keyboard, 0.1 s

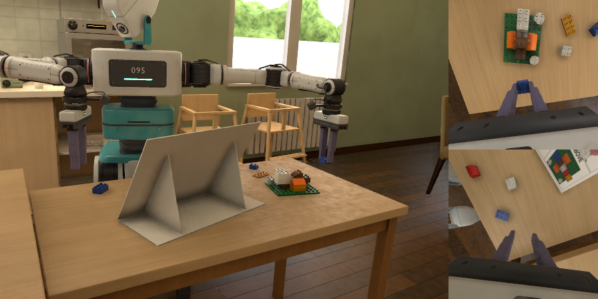R -428 355 1119, 0 100 0, -1 0 -100, 46. L 391 375 1358, 0 100 0, -48 0 88, 30. Base. Camera 482, 1 26 97, 100 -4 0

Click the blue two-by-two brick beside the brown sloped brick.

R> a1 L> s1 x30 B 0 0 0.2
